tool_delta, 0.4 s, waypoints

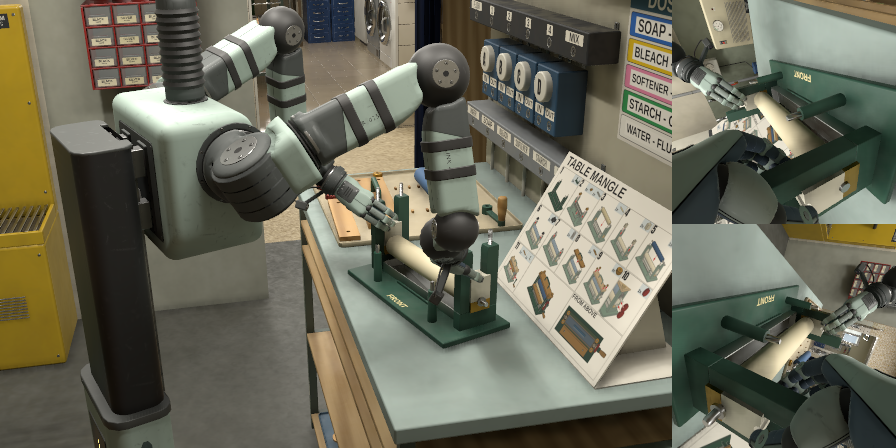R 213 622 1284, 68 64 35, -50 6 86, 42, tips 13 13 105, 18 66 105, 3 70 105, -10 69 102. L 72 624 1551, 67 65 36, -44 -5 90, 42, tips 12 -13 105, 18 -66 105, 3 -70 106, -11 -71 102. Base. Camera 1605, -1 38 93, 100 3 0

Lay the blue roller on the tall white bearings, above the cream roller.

R444493411501538505499t500500500i499500500m500496500r500497500 L448520403500539496499t500500500i500500500m500503500r500505500 B500500500
